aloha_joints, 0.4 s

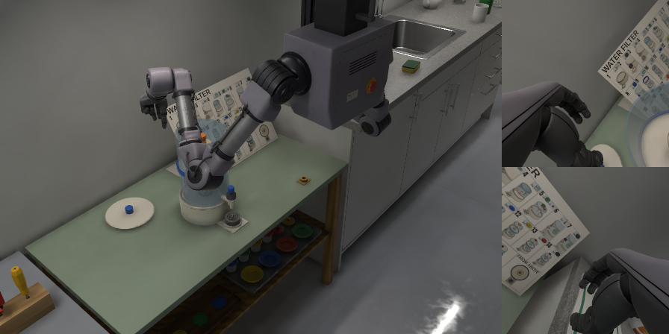R joints -4 14 133 -1 -80 0, 446 -350 317, 19 -25 -95, 98 6 18, 38, tips 15 20 124, 23 73 125, 5 73 125, -11 40 66, -27 38 59. L joints 17 31 129 39 -101 10, 482 330 396, 0 0 -100, -97 26 0, 51, tips 15 -14 125, 23 -80 126, 5 -80 125, -11 -40 66, -27 -38 59. Torso joints 561. Base. Camera -854 1121 1245, 61 -55 -57, -68 -73 -3
[0.290, 0.550, 2.249, 0.683, -1.764, 0.169, 0.54, 0.015, -0.014, 0.125, 0.023, -0.080, 0.126, 0.005, -0.080, 0.125, -0.011, -0.040, 0.066, -0.027, -0.038, 0.059, -0.078, 0.242, 2.317, -0.022, -1.405, -0.003, 0.39, 0.015, 0.020, 0.124, 0.023, 0.073, 0.125, 0.005, 0.073, 0.125, -0.011, 0.040, 0.066, -0.027, 0.038, 0.059, 0.561, 0.000, 0.000, 0.000]

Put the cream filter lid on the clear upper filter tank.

[0.287, 0.553, 2.251, 0.684, -1.761, 0.171, 0.54, 0.015, -0.013, 0.125, 0.024, -0.080, 0.126, 0.005, -0.080, 0.125, -0.011, -0.041, 0.066, -0.027, -0.038, 0.059, -0.079, 0.237, 2.318, -0.028, -1.407, -0.007, 0.39, 0.014, 0.020, 0.124, 0.023, 0.073, 0.125, 0.005, 0.073, 0.125, -0.011, 0.040, 0.066, -0.027, 0.038, 0.059, 0.561, 0.030, 0.013, -0.134]
